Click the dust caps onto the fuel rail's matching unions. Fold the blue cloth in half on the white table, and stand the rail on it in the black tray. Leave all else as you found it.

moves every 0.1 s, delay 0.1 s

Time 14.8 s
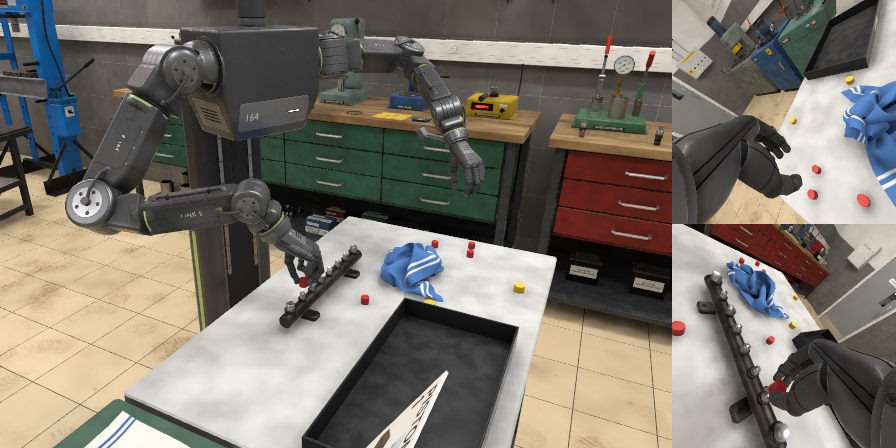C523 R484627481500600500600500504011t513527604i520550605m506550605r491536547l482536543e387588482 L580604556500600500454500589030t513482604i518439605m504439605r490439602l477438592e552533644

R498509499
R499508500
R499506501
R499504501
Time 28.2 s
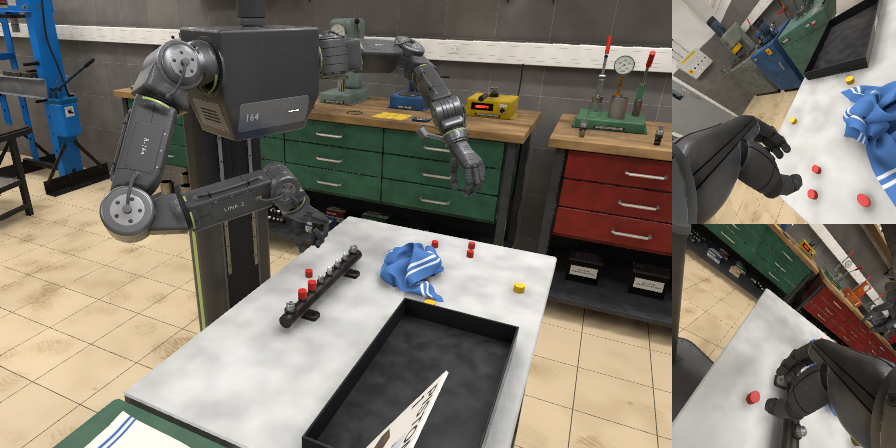C523 R486629522500600499567500574031t513518605i520561605m505561606r492534555l482532550e404589474 L580604556500600500454500589030t513482604i518439605m504439605r490439602l477438592e552533644

R498503500
hold
hold
R499512499
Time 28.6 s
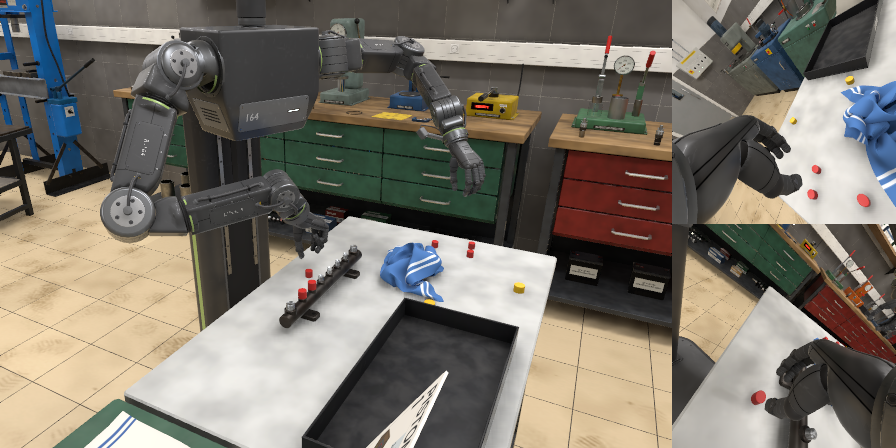C523 R485630522500600500568500574031t513518605i520561605m505561606r492534555l482532550e404589474 L580604556500600500454500589030t513482604i518439605m504439605r490439602l477438592e552533644

R499525499
R498534499
R498533499
R498522499
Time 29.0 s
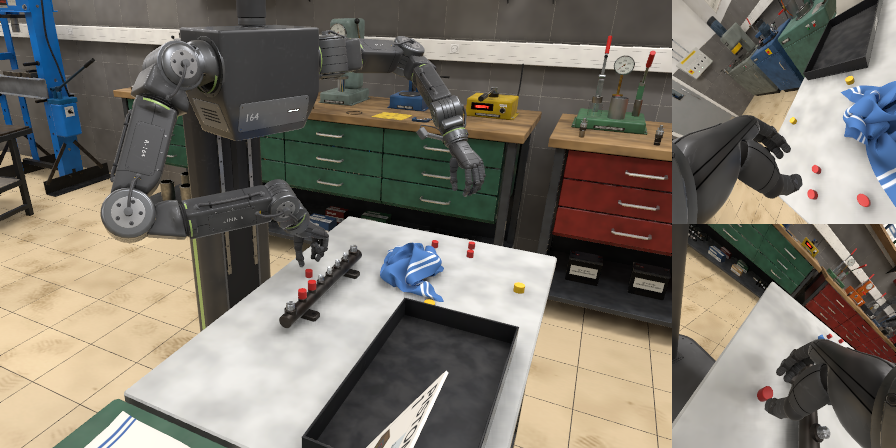C523 R485639522500600500568500574031t513518605i520561605m505561606r492534555l482532550e403590476 L580604556500600500454500589030t513482604i518439605m504439605r490439602l477438592e552533644

hold
hold
R499500500
hold
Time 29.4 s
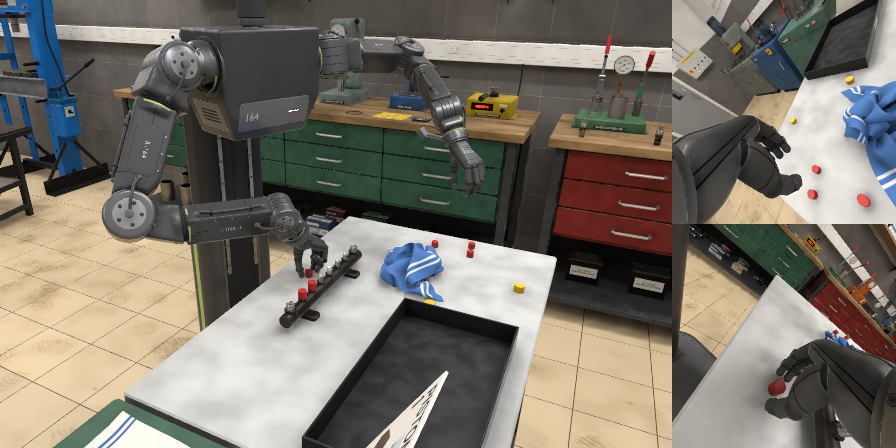C523 R485643522500600500568500574031t513518605i520561605m505561606r492534555l482532550e403591477 L580604556500600500454500589030t513482604i518439605m504439605r490439602l477438592e552533644

Rt500505500i500497500m501496500
Rt500507500i500495500m501494500
Ri500495500
Rt499506500i500494500m500494500
Rt499506500i500494500m500494500
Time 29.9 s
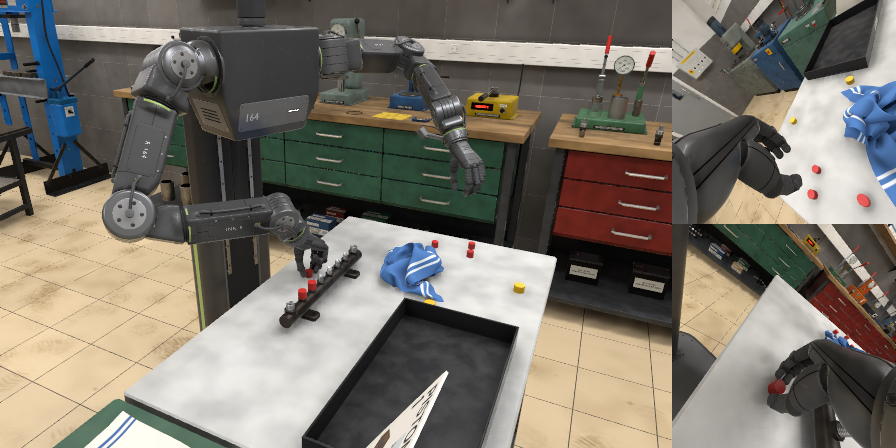C523 R485643522500600500568500574018t513524605i520555606m506555606r492534555l482532550e403591477 L580604556500600500454500589030t513482604i518439605m504439605r490439602l477438592e552533644

Rt500506500i500494500m500494500
Rt500503499i500494499
Rt500505498i500498499m500497498
Rt501510497i500497499m499496498r500500499l500501499
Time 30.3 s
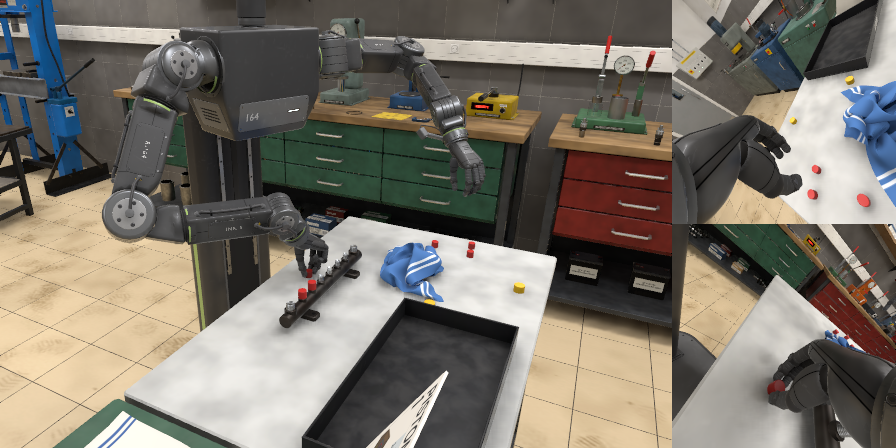C523 R485643522500600500568500574012t512526605i520551605m506551606r492534555l482532550e403591477 L580604556500600500454500589030t513482604i518439605m504439605r490439602l477438592e552533644

Rt501514496i499497499m499495497r500500497l501500498
R499497500t501512497i499496499
R499485500l501500498
R499469500i499494498r500500498l501500498
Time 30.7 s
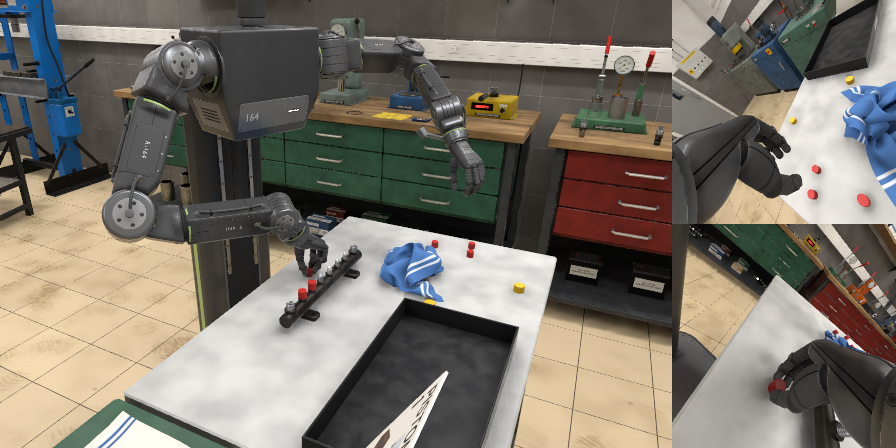C523 R485641522500600500568500574010t513528605i520552606m505551605r492533553l483533548e403590477 L580604556500600500454500589030t513482604i518439605m504439605r490439602l477438592e552533644

R500453499r500500498
R501445496500501500500r500500498l500500498
R502453490500506500500
R504467485501512500500r500500498l500500498
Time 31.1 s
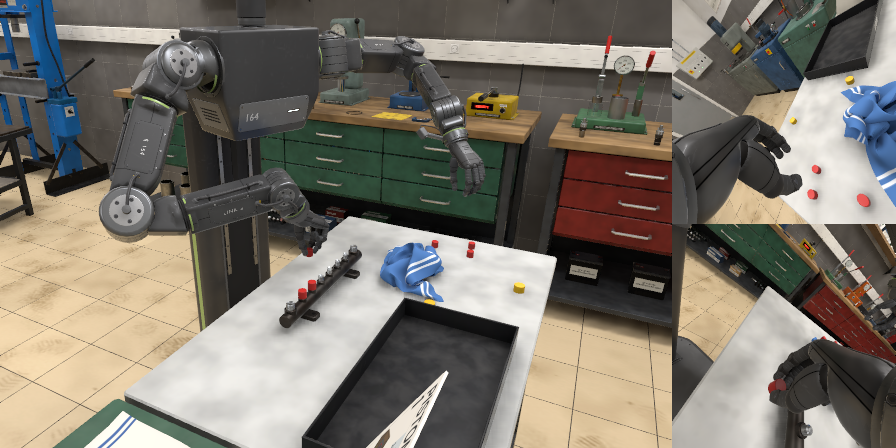C523 R486625520500600499569500572010t512528605i520551605m505551605r492533551l483533546e404588472 L580604556500600500454500589030t513482604i518439605m504439605r490439602l477438592e552533644

R506482480501517500500
R507490477500520500500
R508495475500522500500r500501498l500501499
R508498474500523500500
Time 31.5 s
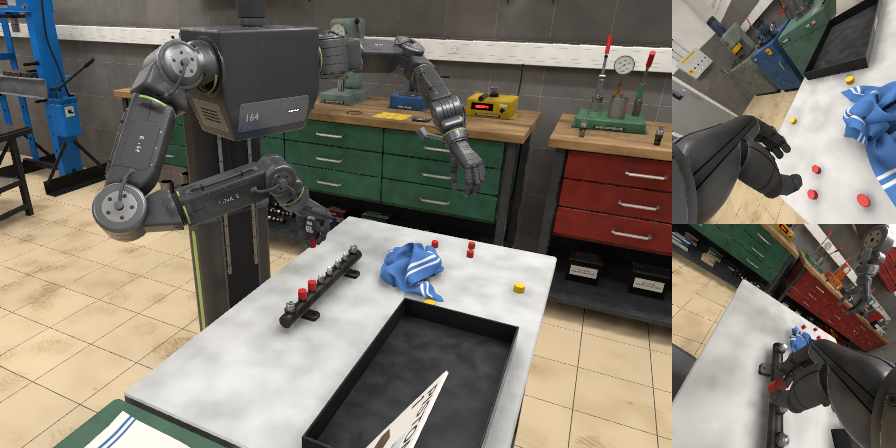C523 R489620513500600500584500555010t512528605i520551605m505551605r492533549l483533544e402586472 L580604556500600500454500589030t513482604i518439605m504439605r490439602l477438592e552533644

R509500473500523500500
R508501473499522500500
R508502475499522500500r499501499l500501499
R506505479499520500500
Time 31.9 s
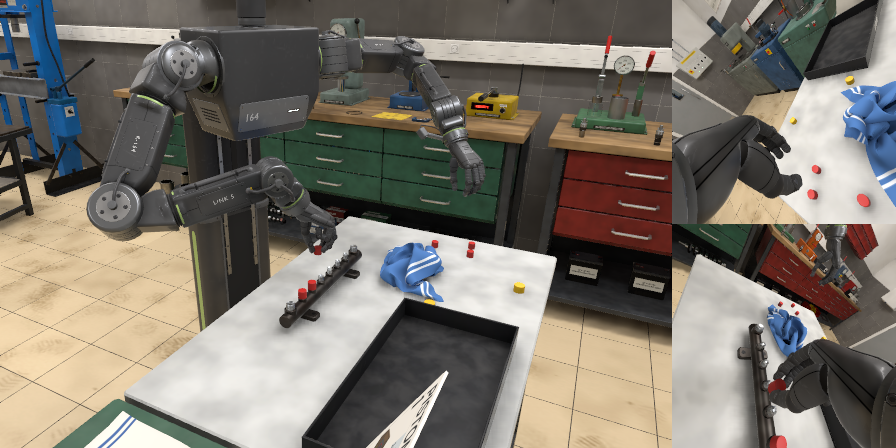C523 R492620502500600500596500527010t512528605i520551605m505551605r492535547l482534543e400587473 L580604556500600500454500589030t513482604i518439605m504439605r490439602l477438592e552533644

R505512485499514500500
R503518489499508499500
R501515494
hold
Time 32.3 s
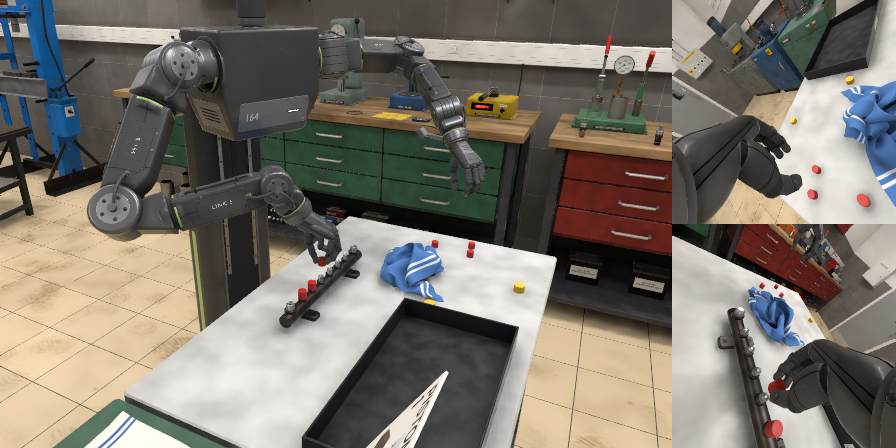C523 R493625498500600500599500517010t512528605i520551605m505551605r491535547l482535543e399589476 L580604556500600500454500589030t513482604i518439605m504439605r490439602l477438592e552533644

hold
hold
R498504500
R497508499
R497510499
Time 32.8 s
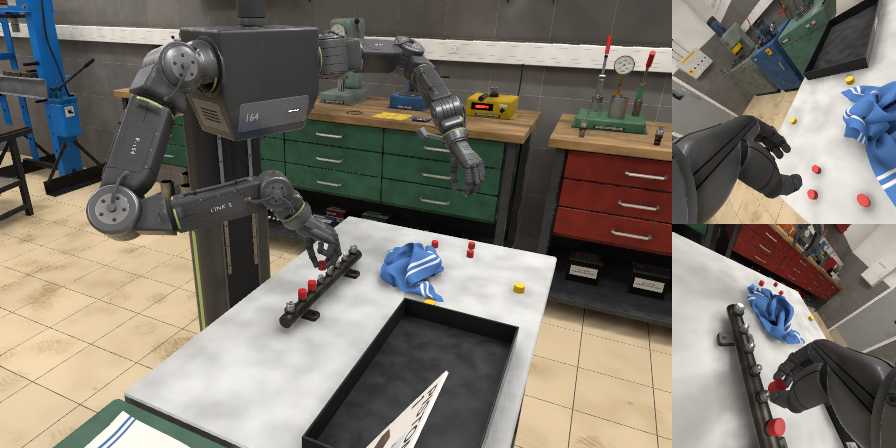C523 R493626498500600500599500517010t512528605i520551605m505551605r491535547l482535543e398589476 L580604556500600500454500589030t513482604i518439605m504439605r490439602l477438592e552533644

R498509499
R498508500
R499507500
R499505500
